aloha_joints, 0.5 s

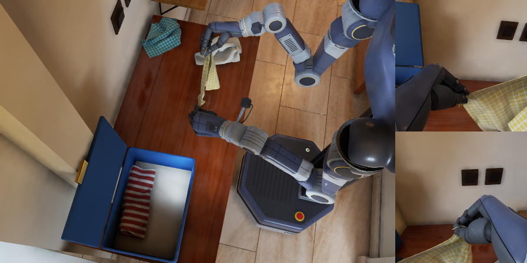R joints -10 16 6 124 12 -75 36, 510 -96 283, 41 58 -70, 91 -32 26, 0, tips 15 44 124, 21 51 126, 5 49 127, -12 47 122, -28 49 109. L joints -7 -3 -2 119 12 -49 37, 493 69 189, 40 -62 -67, -91 -31 -26, 0, tips 13 -43 125, 23 -51 126, 4 -49 126, -13 -47 121, -28 -49 110. Torso joints 620. Base. Camera 401 558 1233, 7 -37 -93, -97 -23 2
[-0.123, -0.051, -0.043, 2.069, 0.211, -0.855, 0.638, 0.00, 0.013, -0.043, 0.125, 0.023, -0.051, 0.126, 0.004, -0.049, 0.126, -0.013, -0.047, 0.121, -0.028, -0.049, 0.110, -0.169, 0.281, 0.101, 2.166, 0.209, -1.308, 0.629, 0.00, 0.015, 0.044, 0.124, 0.021, 0.051, 0.126, 0.005, 0.049, 0.127, -0.012, 0.047, 0.122, -0.028, 0.049, 0.109, 0.620, 0.000, 0.000, 0.000]

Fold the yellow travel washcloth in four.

[-0.108, 0.039, -0.026, 2.201, 0.150, -1.093, 0.538, 0.00, 0.019, -0.079, 0.109, 0.018, -0.030, 0.116, 0.005, -0.039, 0.121, -0.013, -0.046, 0.121, -0.028, -0.049, 0.110, -0.143, 0.194, 0.101, 2.204, 0.291, -1.265, 0.493, 0.00, 0.019, 0.074, 0.109, 0.019, 0.032, 0.117, 0.005, 0.037, 0.121, -0.012, 0.047, 0.122, -0.028, 0.049, 0.109, 0.620, 0.000, 0.000, 0.000]
